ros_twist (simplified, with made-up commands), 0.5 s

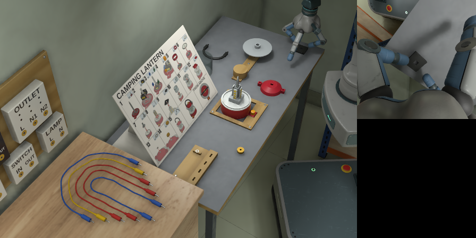R 177 -368 21, 5 6 -100, 83 -56 0, 49, tips 0 -34 131, 123 0 138, 0 34 130, -124 0 138. Base. Camera 673 1286 1370, 1 -68 -73, -100 2 -3

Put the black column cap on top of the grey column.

twist: {linear: {x: -0.001, y: 0.002, z: -0.031}, angular: {x: 0.00, y: 0.00, z: 0.00}}
gripper: {position: 0.050}
thumb: {thumb_x: 0.000, thumb_y: 0.000, thumb_z: 0.000}
index: {index_x: 0.000, index_y: 0.000, index_z: 0.000}
middle: {middle_x: 0.000, middle_y: 0.000, middle_z: 0.000}
ring: {ring_x: 0.000, ring_y: 0.000, ring_z: 0.000}
cmd_vel: {linear: {x: 0.000, y: 0.000}, angular: {z: 0.000}}
